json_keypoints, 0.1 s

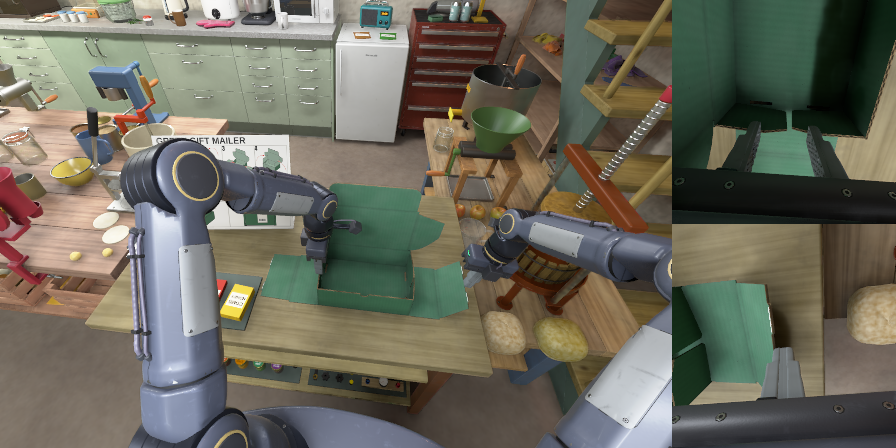R 537 -242 69, -2 18 -98, 6 -98 -18, 0. L 514 150 85, 2 1 -100, -100 -6 -2, 48. Base. Head 11 47. Camera 51 14 740, 67 14 -73, 20 -98 0
{"right": {"points": [538.5, -263.2, 186.7, 536.0, -231.9, 70.4, 537.1, -251.5, 66.8]}, "left": {"points": [511.9, 149.4, 204.6, 480.6, 148.2, 83.9, 548.1, 152.4, 85.3]}, "base": [0.0, 0.0, 0.000], "head": [0.200, 0.812]}

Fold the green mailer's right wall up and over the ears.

{"right": {"points": [538.7, -253.9, 179.4, 534.1, -204.6, 69.6, 535.3, -223.4, 62.9]}, "left": {"points": [510.6, 149.4, 195.5, 476.7, 148.0, 75.5, 544.5, 152.1, 75.5]}, "base": [0.0, 0.1, 0.000]}
